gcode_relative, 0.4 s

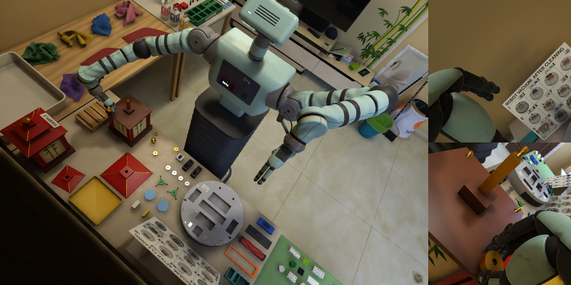R 372 -473 194, 0 0 -100, -6 100 0, 18, tips 12 23 105, 21 53 106, 5 54 105. L 366 293 640, 1 0 -100, -100 -1 -1, 81, tips 13 10 103, 18 -89 104, 3 -90 105. Base. Camera 816 235 1320, -51 -15 -85, -59 77 22

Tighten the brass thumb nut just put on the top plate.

T1 G91 G1 X-1.0 Y-0.7 Z-0.1 A0.2 B0.1 C-47.5 S2.4
T1 M100 (thumb) 0.7 3.3 -1.2
T1 M100 (index) -0.4 -1.4 -1.2
T1 M100 (middle) 0.2 -1.9 -0.6
T2 G91 G1 X-1.3 Y-0.1 Z0.4
